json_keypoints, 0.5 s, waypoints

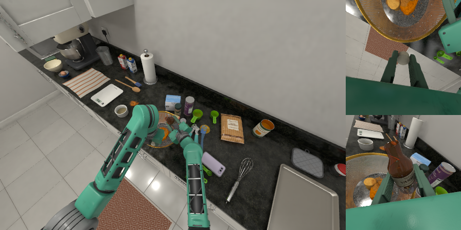R 572 279 164, 46 85 -26, 82 -29 49, 46. L 400 261 183, 0 0 -100, 27 -96 0, 27. Base. Head 35 55. Camera 258 42 784, 46 33 -82, 58 -81 0
{"right": {"points": [516.9, 176.4, 195.4, 544.8, 288.2, 148.3, 598.8, 268.9, 180.6]}, "left": {"points": [399.8, 260.1, 302.6, 406.2, 238.1, 182.5, 393.6, 283.1, 182.7]}, "base": [0.0, 0.0, 0.000], "head": [0.620, 0.965]}

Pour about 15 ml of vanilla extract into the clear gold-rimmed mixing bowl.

{"right": {"points": [527.4, 201.2, 181.4, 563.8, 305.9, 127.7, 596.6, 302.9, 173.4]}, "left": {"points": [399.9, 260.2, 302.8, 402.6, 250.9, 182.7, 397.3, 270.2, 182.8]}}
